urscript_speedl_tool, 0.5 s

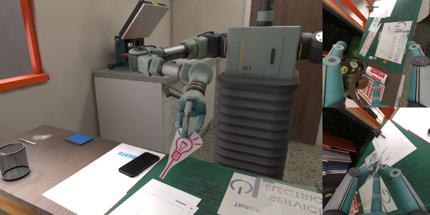R 65 295 631, -27 58 -77, 19 82 54, 0, tips 0 -9 148, 6 5 148, -5 4 148. L 490 184 515, -68 68 -28, -24 15 96, 142, tips 0 82 147, 71 -41 147, -71 -41 147. Camera 460, -1 32 95, 100 2 0

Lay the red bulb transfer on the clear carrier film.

speedl(in_tool([-0.230, -0.023, 0.048, 0.00, -0.16, -0.11]), a=5) # right
rq_move(241) # right
set_thumb([0.000, 0.000, 0.000]) # right
set_index([0.000, 0.000, 0.000]) # right
set_middle([0.000, 0.000, 0.000]) # right
speedl(in_tool([-0.001, -0.001, 0.000, 0.00, 0.00, 0.00]), a=5) # left
rq_move(0) # left
set_thumb([0.000, 0.000, 0.000]) # left
set_index([0.000, 0.000, 0.000]) # left
set_middle([0.000, 0.000, 0.000]) # left
